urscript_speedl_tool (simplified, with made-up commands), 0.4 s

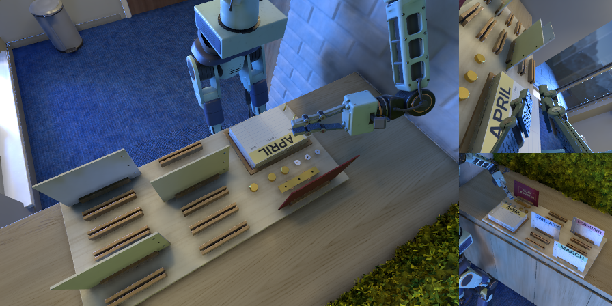R 205 527 379, -96 28 -10, -29 -91 30, 15. Base. Camera 687, 2 87 49, 100 -3 0

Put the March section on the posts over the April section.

speedl(in_tool([0.065, 0.124, 0.181, 0.27, -0.01, 0.56]), a=5)
rq_move(207)
set_base([0.000, 0.000, 0.000])
